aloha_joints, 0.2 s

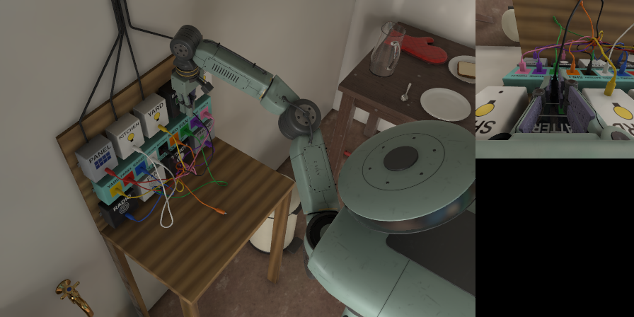R joints 48 118 -79 59 109 -109 17, 800 -138 307, 8 -1 -100, -1 100 -1, 11. Torso joints 603. Base. Camera 81 568 1250, 39 -51 -77, -80 -60 0
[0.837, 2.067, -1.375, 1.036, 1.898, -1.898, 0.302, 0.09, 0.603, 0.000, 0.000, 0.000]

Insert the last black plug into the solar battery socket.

[0.821, 2.065, -1.380, 1.013, 1.883, -1.887, 0.292, 0.00, 0.603, 0.000, 0.000, 0.000]
